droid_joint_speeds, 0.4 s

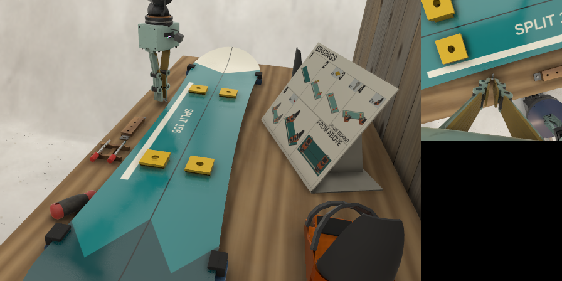R joints 59 45 89 -2 44 57, 467 -753 2, -1 -3 -100, -91 42 0, 9. Torso joints 20. Base. Camera -772 -1078 483, 88 10 -46, 14 -99 7

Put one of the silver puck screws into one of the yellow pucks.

[0.39, -0.18, 0.20, 0.77, -0.18, -0.41, 1.00, 0.000, 0.000, 0.000, 0.000]
